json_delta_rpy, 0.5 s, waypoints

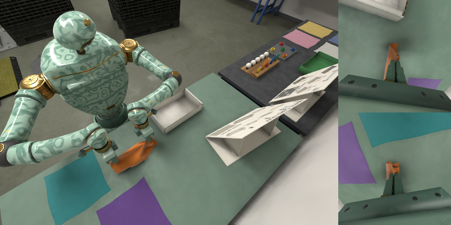R 533 -132 81, 22 0 -98, -98 1 -22, 3. L 539 56 82, 22 0 -98, 98 0 22, 3. Base. Camera 871 -67 818, -45 35 -82, 61 79 0

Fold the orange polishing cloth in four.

{"right": {"position": {"x": -24.4, "y": -0.8, "z": -24.5}, "rotation": {"roll": 0.0, "pitch": -8.4, "yaw": -0.2}, "grip": 0.00}, "left": {"position": {"x": -24.0, "y": 0.5, "z": -24.3}, "rotation": {"roll": -0.2, "pitch": -8.4, "yaw": 0.0}, "grip": 0.00}, "base": {"forward": 0.0, "left": -0.1, "turn_left": 0.0}}
